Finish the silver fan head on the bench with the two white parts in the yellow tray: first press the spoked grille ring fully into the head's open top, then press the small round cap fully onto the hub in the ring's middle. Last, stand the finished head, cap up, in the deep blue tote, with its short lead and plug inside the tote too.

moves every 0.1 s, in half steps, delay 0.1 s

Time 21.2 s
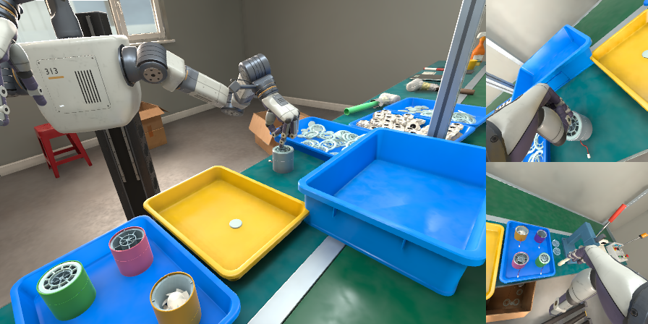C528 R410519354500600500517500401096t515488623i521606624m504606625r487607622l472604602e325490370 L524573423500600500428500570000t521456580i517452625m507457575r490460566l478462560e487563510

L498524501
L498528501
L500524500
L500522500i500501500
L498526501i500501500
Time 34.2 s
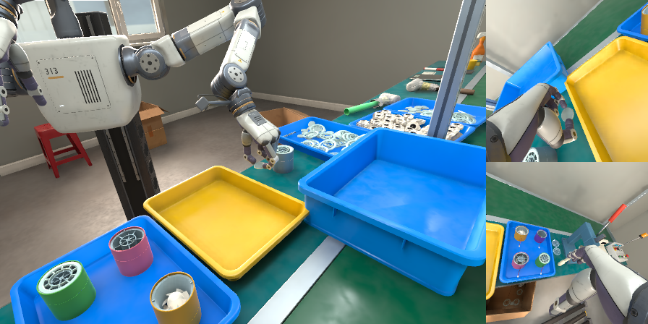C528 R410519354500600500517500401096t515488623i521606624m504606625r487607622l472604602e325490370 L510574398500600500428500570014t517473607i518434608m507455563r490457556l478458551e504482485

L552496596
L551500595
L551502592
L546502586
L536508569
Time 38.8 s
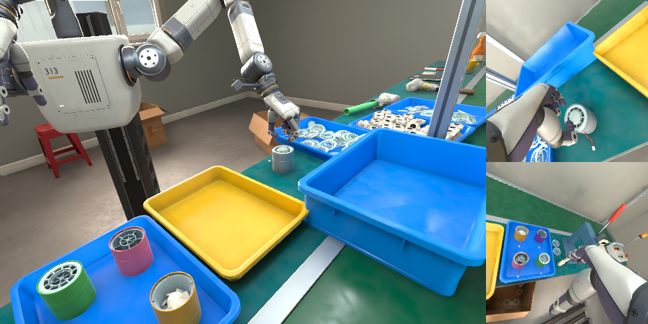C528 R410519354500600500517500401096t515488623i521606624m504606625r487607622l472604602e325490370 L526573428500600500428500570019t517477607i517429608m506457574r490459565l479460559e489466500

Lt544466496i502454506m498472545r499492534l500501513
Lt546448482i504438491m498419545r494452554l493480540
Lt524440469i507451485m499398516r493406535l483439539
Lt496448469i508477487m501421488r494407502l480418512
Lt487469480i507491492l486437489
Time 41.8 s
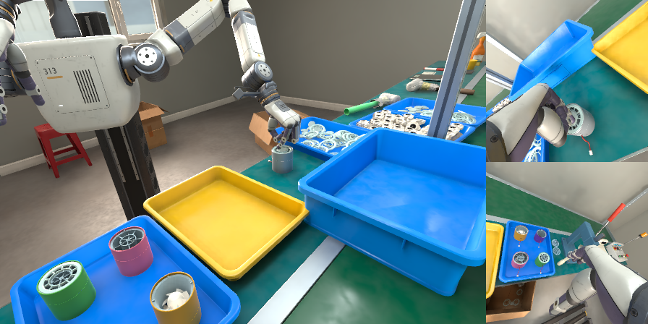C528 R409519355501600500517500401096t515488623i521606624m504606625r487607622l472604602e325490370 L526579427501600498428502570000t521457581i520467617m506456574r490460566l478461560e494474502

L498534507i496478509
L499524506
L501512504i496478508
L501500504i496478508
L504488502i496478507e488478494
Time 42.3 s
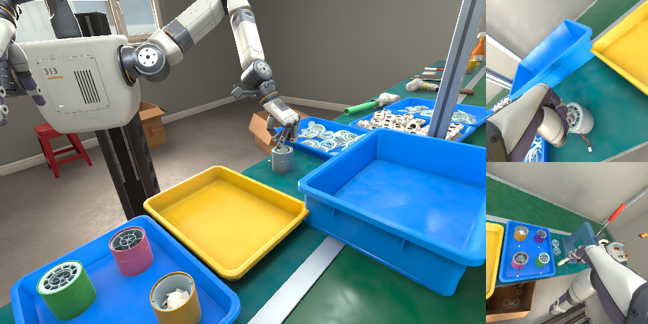C528 R410519354500600500517500401096t515488623i521606624m504606625r487607622l472604602e325490370 L525577428500600500428500570000t521457581i518458623m506456574r490460566l478461560e492471501

L506478501i496480505e483470488
L503468498i497485502e479464486
L499462498i500502500
L497476500i501508498
L500490500i502510498
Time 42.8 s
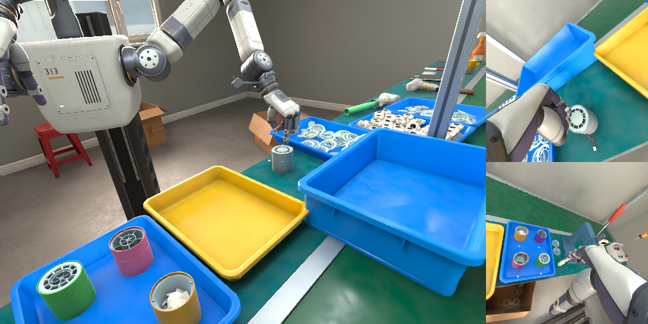C528 R410519354500600500517500401096t515488623i521606624m504606625r487607622l472604602e325490370 L526571428500600500428500570000t521456580i516447626m506456574r490460566l478461560e487463498

hold
hold
hold
hold
hold
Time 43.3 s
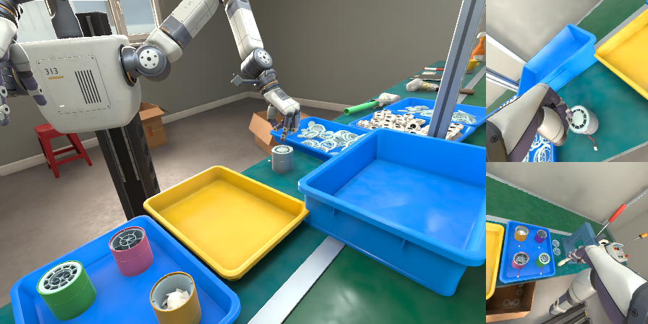C528 R410519354500600500517500401096t515488623i521606624m504606625r487607622l472604602e325490370 L526571428500600500428500570000t521456580i518452625m506456574r490460566l478461560e487463498

Lt499500508i499492502m499500504
Lt498509529i500473504m499496522
Lt495533542i502460503m498474543
Lt495551534i504457499m500448545l501500500
Lt496546516i506468496m499447528
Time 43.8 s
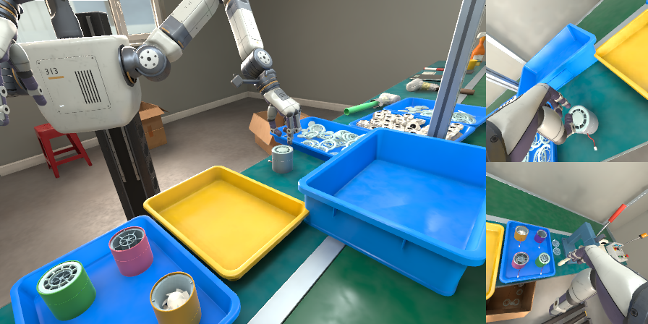C528 R410519354500600500517500401096t515488623i521606624m504606625r487607622l472604602e325490370 L526571428500600500428500570024t518472616i518421629m504445608r490460566l478461560e487463498

Lt498529501i505480496m502461509
Lt499512498m502481500
Lt500505499
hold
Lm500499500
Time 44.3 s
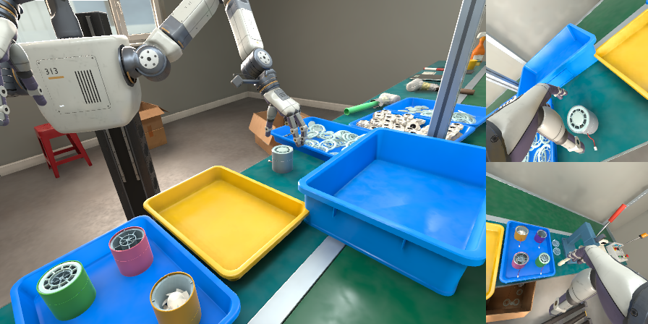C528 R410519354500600500517500401096t515488623i521606624m504606625r487607622l472604602e325490370 L526571428500600500428500570096t515512623i524394624m507394625r490460566l479461560e487463498

hold
L500508500t500491501i500512501m500510500
L499524498t500489501i500514501m500512500
L497536500t500492501i500507501m500512500
L499536498t500495500i500503500m500505500
L499532498t500497500i500502500m500501500
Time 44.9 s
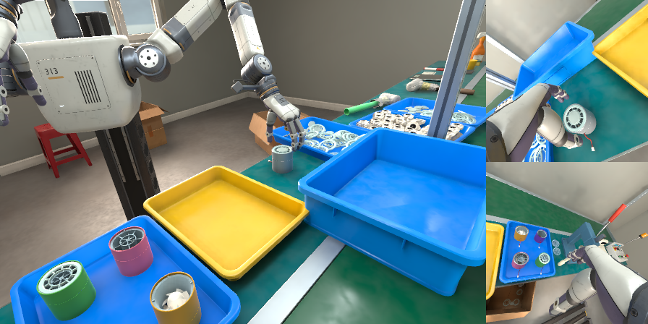C528 R410519354500600500517500401096t515488623i521606624m504606625r487607622l472604602e325490370 L526576428500600500428500570081t515502624i524405626m506406625r490460566l479461560e491469500

L499528498t500491501i500507500m500502500r500500498l500500499
L497526500t500497500i500499500r499500500l501500500
L500526500t499500500i500499500m500501500l501500500
L500522500t500503500r500500501l500500501
Lt500502500
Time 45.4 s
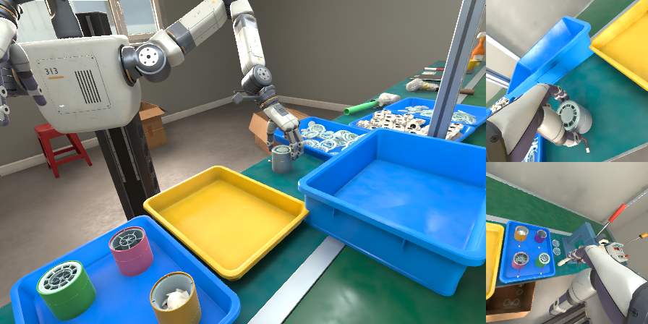C528 R410519354500600500517500401096t515488623i521606624m504606625r487607622l472604602e325490370 L526583427500600500428500570076t515498625i524408626m506408625r490460566l479461560e495476502

L500504500
hold
Lt500492500i500509500m500510500
Lt500490500i500511500m500512500
Lt500490500i500511500m500511500
Lt500497500i500504500
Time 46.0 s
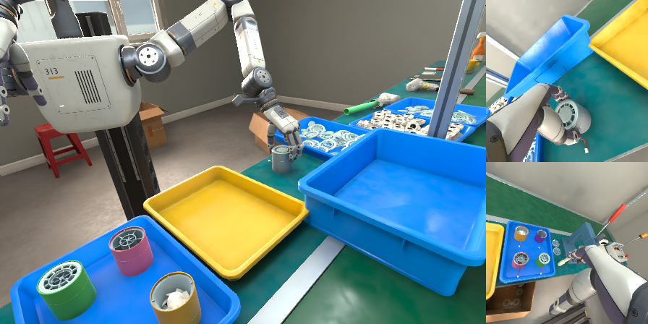C528 R410519354500600500517500401096t515488623i521606624m504606625r487607622l472604602e325490370 L526583427500600500428500570061t515492625i524417626m506417625r490460566l478461560e495477502

Lt500499500i500501500m500501500
Lt500490500i500504500m500505499r500500498l500500498
Lt501481498i499508499m500509498r500500497l501500497
Lt501478498i499509499m500511498
L500496500t501477497i499511499m500512498r500500497l501499497
L500490500i499512499m500513498r500500497
L500480500l501499498
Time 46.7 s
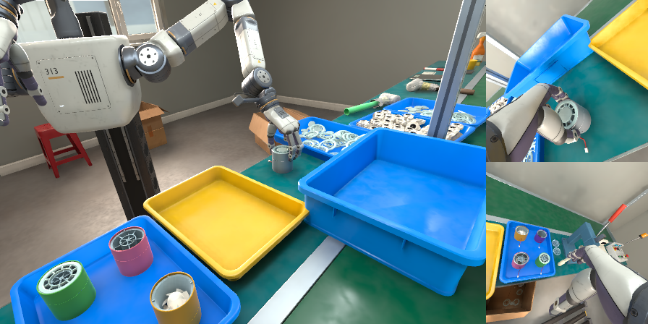C528 R410519354500600500517500401096t515488623i521606624m504606625r487607622l472604602e325490370 L526583427500600500428500570057t515490625i524419625m506418625r490460563l479461557e495477502

L500468500r500500497l500500498
L500466500
Li499511499r500499497l500500498
hold
L500500500r500499498l500499498
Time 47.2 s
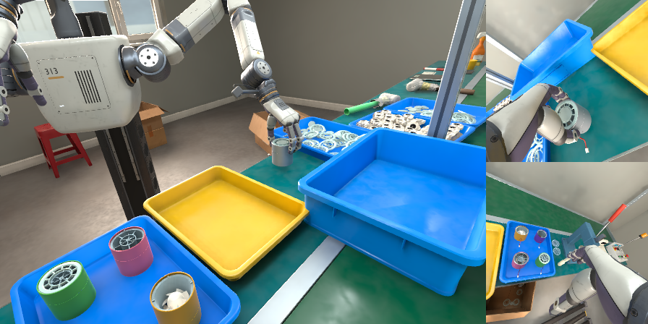C528 R410519354500600500517500401096t515488623i521606624m504606625r487607622l472604602e325490370 L526577427500600500428500570057t515491625i524419626m507418626r490459558l479460553e492471501

hold
hold
Lt502477497r499499499l500499499
hold
hold
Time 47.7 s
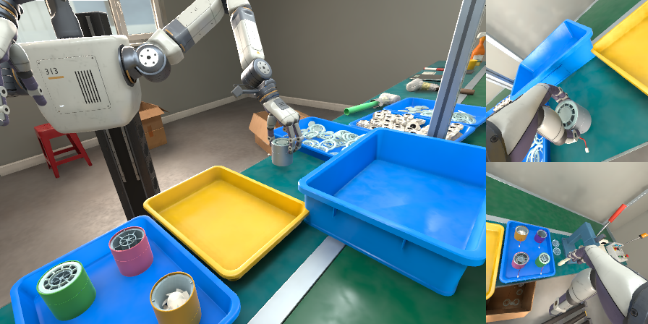C528 R410519354500600500517500401096t515488623i521606624m504606625r487607622l472604602e325490370 L526577427500600500428500570057t515491625i524419626m507418626r490459557l478459552e492471501

hold
hold
hold
Le501510512
Le504522525
